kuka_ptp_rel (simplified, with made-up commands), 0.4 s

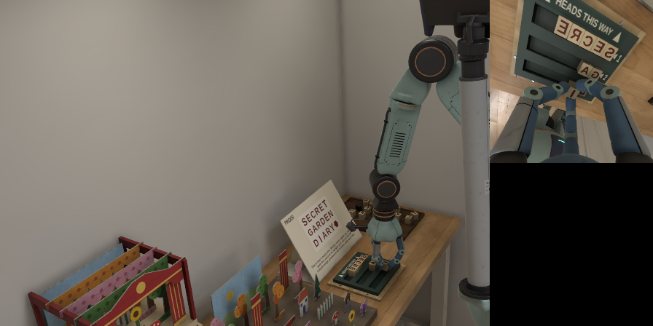R joints -40 26 136 -23 13 128, 243 218 50, 1 0 -100, 42 -91 1, 16, tips 0 -13 146, 15 7 147, -17 9 146. Torso joints 287. Base. Camera -822 1017 943, 86 -33 -39, -40 -91 -10

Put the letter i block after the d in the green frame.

PTP_REL {A1 0.21, A2 1.70, A3 -0.08, A4 -4.08, A5 -1.69, A6 3.70}
GRIP(1.8)
SET_middle({middle_x -0.9, middle_y -0.9, middle_z 0.5})
